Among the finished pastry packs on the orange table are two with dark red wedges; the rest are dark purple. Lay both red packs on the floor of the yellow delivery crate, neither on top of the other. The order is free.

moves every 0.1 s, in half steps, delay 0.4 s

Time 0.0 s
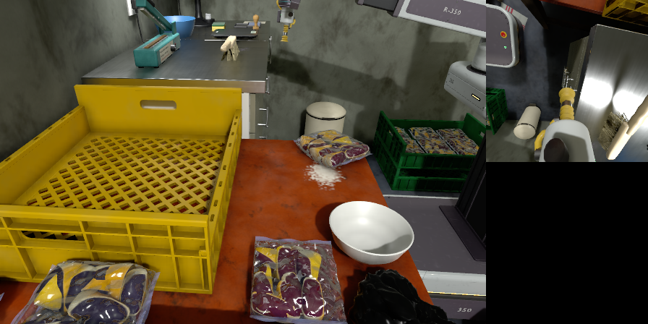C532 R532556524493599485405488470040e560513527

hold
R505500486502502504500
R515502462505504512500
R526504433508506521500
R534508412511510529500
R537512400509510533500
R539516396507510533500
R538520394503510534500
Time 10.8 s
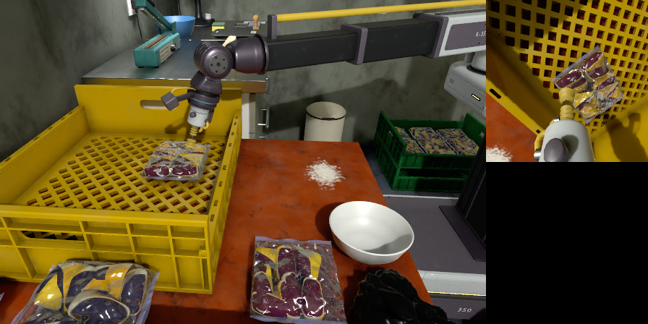C532 R470588411466593486414475544040e507544428

R563482404496492498500
R565484402496492498500
R565488402496492498500
R563490404496492496500
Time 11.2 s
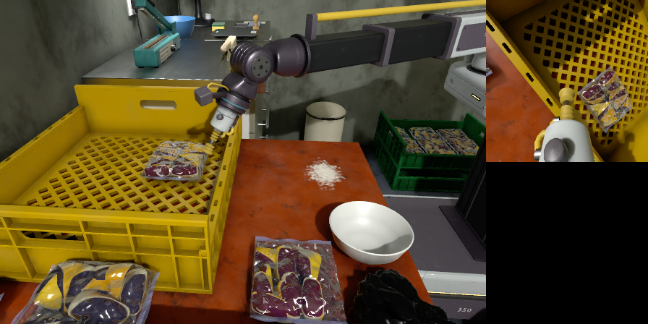C532 R482583393453585477416466543040e525542418

R566494406496492496500
R567496403496494496500
R570498405496494496500
R566498410496494496500
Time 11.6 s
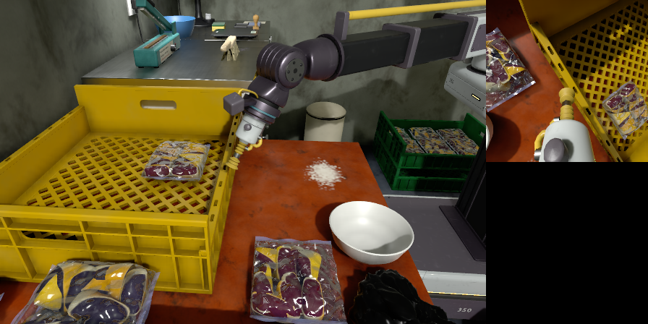C532 R495580374456585472414468539040e536539403

R557498424
R547496441498496498500
R529498465
hold
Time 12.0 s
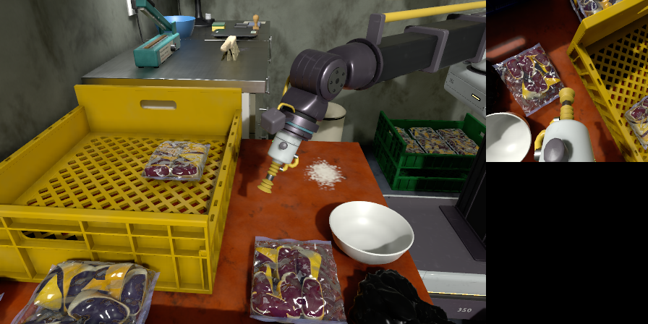C532 R508579355459585468411471536040e546538387

hold
hold
R505524493507500489500
R511550487514500481500
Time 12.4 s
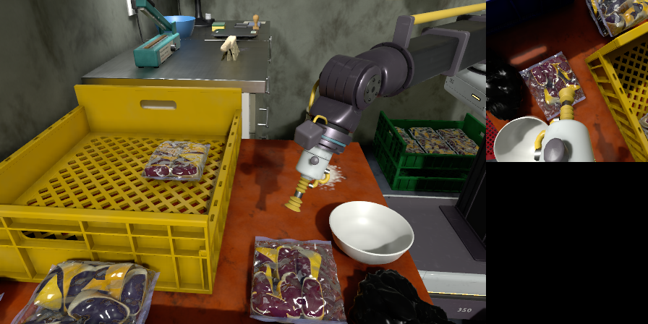C532 R517579344461585466410473535040e554538378

R512566483522500474500
R509564487524500474500
R507564491525500472500
R506564495525500472500
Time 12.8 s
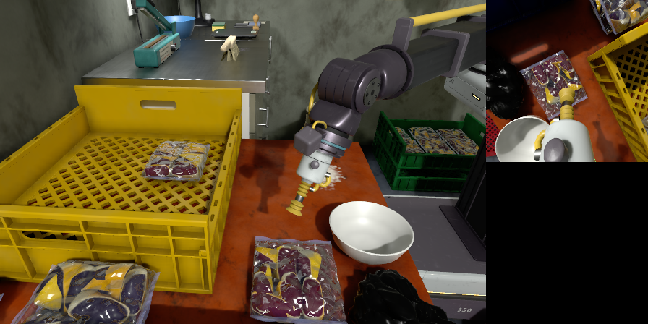C532 R517582344465588468409476534040e553539377

R504560498522500476500
R502554498518500480500
R500542498513500487500
R500530500507500491500
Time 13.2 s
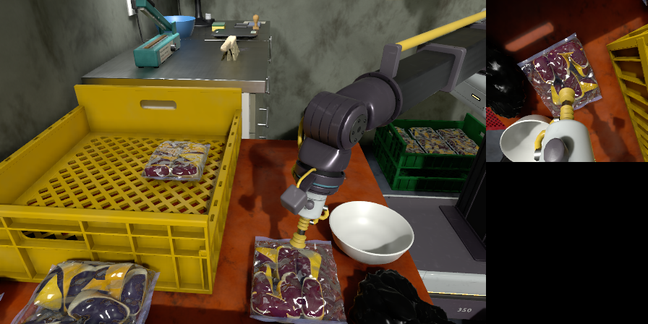C532 R519595341482597484406488531040e547546367

R500520500
R500512500
R500506500
hold
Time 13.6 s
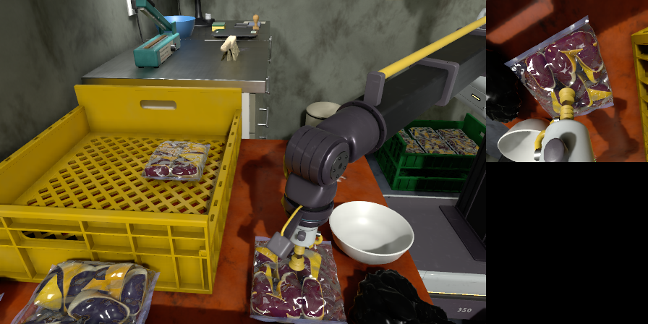C532 R519604341493600494405495530040e541554360

R500502500500500500460
hold
hold
hold
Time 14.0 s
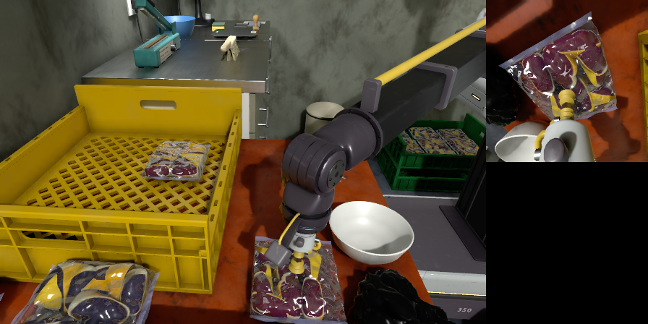C532 R519607341495600495405497530040e540557360

hold
hold
hold
hold
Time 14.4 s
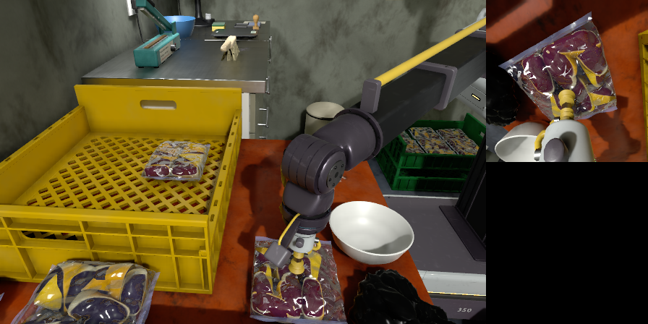C532 R519607341495600496405497530000e540557360

R494496501
R488486501
R482464504
R485442507498500504500
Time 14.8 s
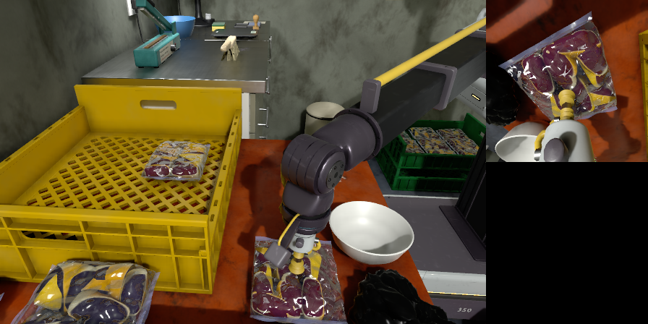C532 R519607341496600496405497530000e540557359

R489416515489500513500
R492400523482500522500
R493396531476500526500
R489412529478500526500
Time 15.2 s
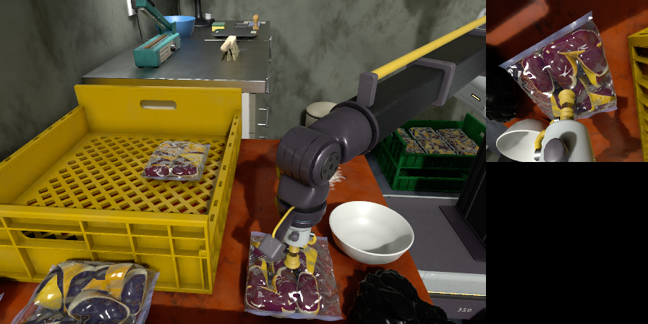C532 R517603341495600495405497530000e538554360

R492446519486500517500
hold
hold
hold
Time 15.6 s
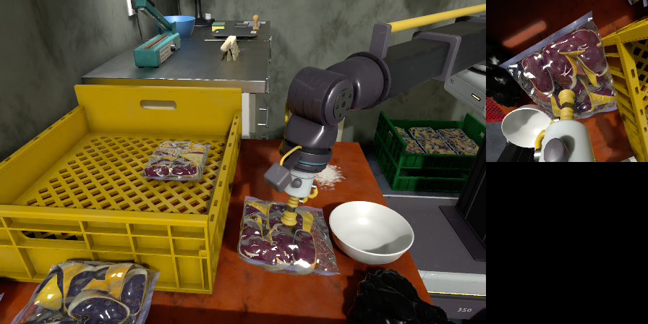C532 R515586345483597485406488531000e542539368

hold
R489468513497500506500
R475436528491500513500
R454418542488500519500
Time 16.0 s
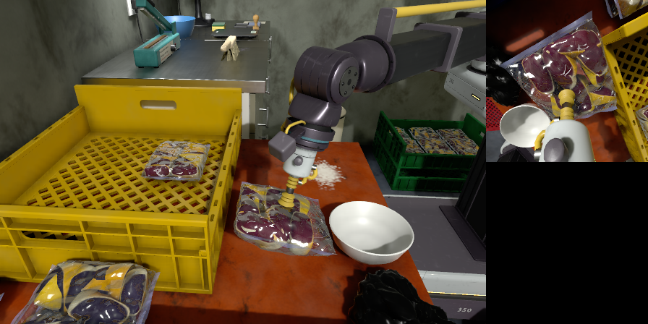C532 R514579347476595479407483532000e545535374

R438424546486500521500
R422438547490500521500
R412450550492502521500
R406470551497502514500
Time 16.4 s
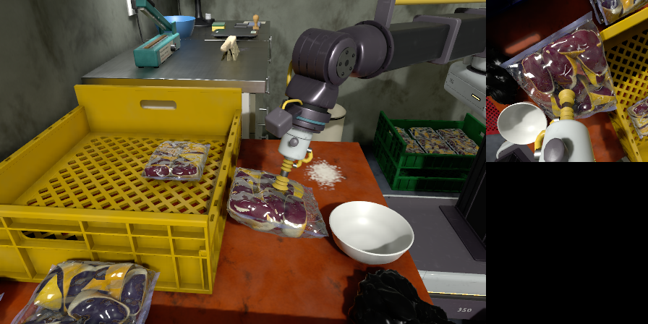C532 R511571351470592476408479532000e545530377

R402486549501502508500
R400506549505502506500
R404526545506502503500
R409546539508502497500
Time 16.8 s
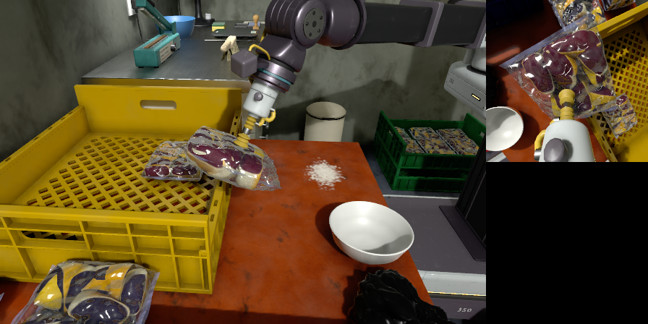C532 R495560360458586470412469535000e537522388

R415560534511500489500
R428568527514500479500
R442572521518500472500
R453576516519500468500
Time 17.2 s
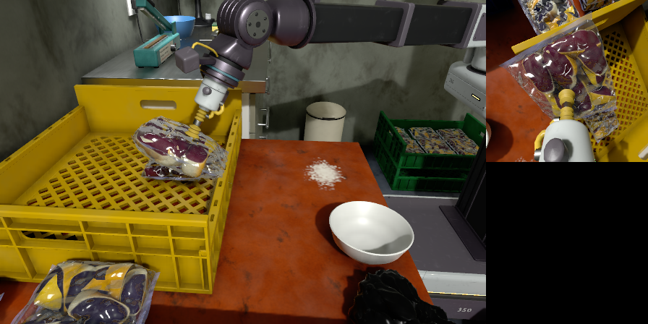C532 R478562369455585473413465535000e521523395

R461578512521500468500
R469582509519500468500
R474584506517500468500
R482576504514500475500
